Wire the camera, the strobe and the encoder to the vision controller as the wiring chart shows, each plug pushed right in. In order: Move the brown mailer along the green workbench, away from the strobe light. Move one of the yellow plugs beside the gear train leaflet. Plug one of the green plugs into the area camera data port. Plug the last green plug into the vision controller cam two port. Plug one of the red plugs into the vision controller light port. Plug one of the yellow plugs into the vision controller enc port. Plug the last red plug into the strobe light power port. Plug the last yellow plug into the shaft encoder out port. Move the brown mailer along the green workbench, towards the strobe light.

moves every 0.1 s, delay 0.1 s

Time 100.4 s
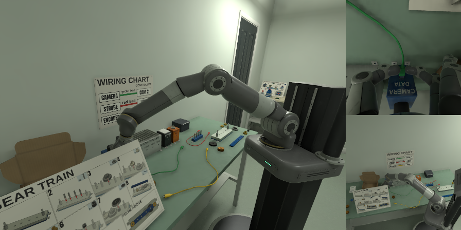C518 R438629421477597510436492424010t500481657i530607671m500514660r470594676e541516408

R496500504m500490495
R495500504t500507497m500488493
R495500505t500508496m500486492
R494499506t500509496m500484491
R493500507t500510495m500483490
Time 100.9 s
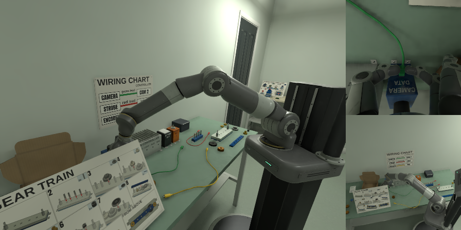C518 R437629422477597509435492424009t500481657i530607671m500513660r470594676e540517409

R492500508t500512494m500481489
R494501506
R495500505m500482490
R497500503
R499500501
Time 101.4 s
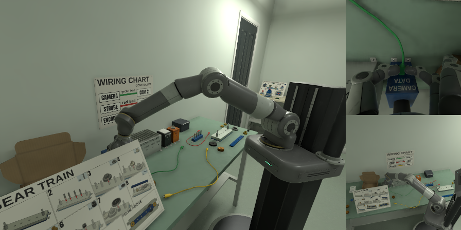C518 R436629423477597510435492424009t500481657i530607671m500513659r470594676e540518410

R501500500
R502500499
R502500498t500511494m500483490
Rt500507496m500488494r500499500
R502500499
